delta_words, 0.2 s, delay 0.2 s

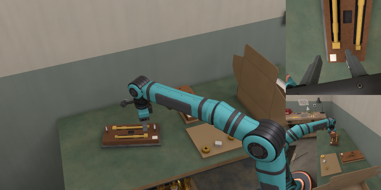R -75 1009 1077, 0 100 0, -16 0 99, 50. Base. Camera 1138, -5 61 79, 100 8 0

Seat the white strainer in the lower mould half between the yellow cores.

R right 129 up 19 near 22 ccw 25 B500500500
